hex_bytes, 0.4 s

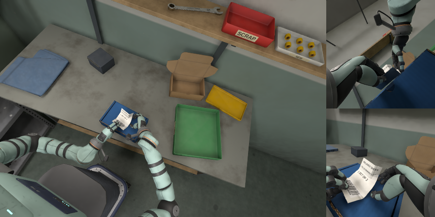R -41 823 290, -54 80 27, 26 -15 96, 31, tips 13 17 105, 18 60 105, 4 61 105. L -114 814 259, 52 47 71, -28 88 -38, 0, tips 11 -36 104, 17 -44 105, 4 -44 105. Base. Camera 1757, 13 90 41, 99 -15 0

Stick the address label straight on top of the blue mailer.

80C80D798800800800A7380982D7FB8007EA8007FC7F47FF7F27C17EF7FD706778FF48008008008008097F4800800800800800800
